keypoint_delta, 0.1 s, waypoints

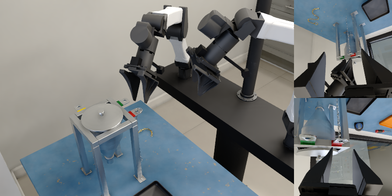R -51 622 802, -30 68 -67, 84 -14 -52, 42. L 140 597 825, -65 76 -7, 9 -1 -100, 75. Camera 930, -3 61 79, 100 5 0

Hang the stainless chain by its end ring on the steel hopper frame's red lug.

R508471521502502501502502501 L499500501503503499502502499
